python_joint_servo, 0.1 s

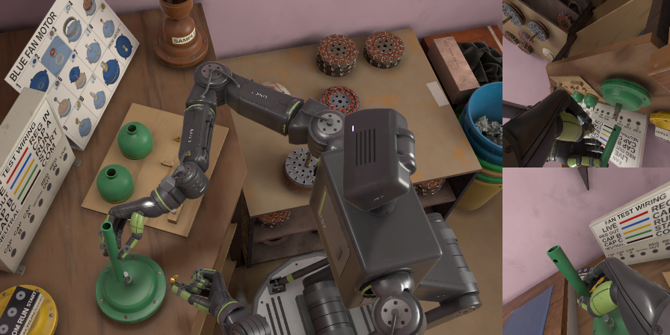R joints 84 48 -80 121 24 -59 146, 564 -73 249, 50 77 -38, 84 -54 0, 15, tips 15 30 124, 20 60 127, 4 61 125, -13 53 121, -28 56 109. L joints 69 50 -75 131 54 -35 -97, 450 6 170, 84 -54 -4, 43 62 65, 0, tips 15 -38 125, 16 -53 126, 7 -43 68, -10 -42 60, -22 -40 55. Torso joints 320. Base. Camera 431 459 1433, -15 -48 -86, -97 25 3
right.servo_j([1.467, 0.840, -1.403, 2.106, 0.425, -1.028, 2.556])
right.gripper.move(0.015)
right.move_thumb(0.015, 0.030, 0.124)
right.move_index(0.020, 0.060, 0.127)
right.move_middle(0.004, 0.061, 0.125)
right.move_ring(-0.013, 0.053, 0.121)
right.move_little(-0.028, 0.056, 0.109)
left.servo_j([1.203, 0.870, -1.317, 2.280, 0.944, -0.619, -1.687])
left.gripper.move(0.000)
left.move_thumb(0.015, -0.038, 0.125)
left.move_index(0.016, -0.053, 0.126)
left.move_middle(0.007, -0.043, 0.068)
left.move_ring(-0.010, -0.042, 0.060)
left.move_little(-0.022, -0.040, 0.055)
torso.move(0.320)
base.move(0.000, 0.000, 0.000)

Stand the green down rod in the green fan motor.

right.servo_j([1.498, 0.793, -1.413, 2.122, 0.437, -1.168, 2.555])
right.gripper.move(0.001)
right.move_thumb(0.019, 0.054, 0.115)
right.move_index(0.020, 0.040, 0.119)
right.move_middle(0.005, 0.054, 0.123)
left.servo_j([1.206, 0.870, -1.317, 2.281, 0.947, -0.620, -1.687])
left.move_thumb(0.016, -0.046, 0.123)
left.move_index(0.016, -0.050, 0.125)
left.move_little(-0.021, -0.040, 0.055)
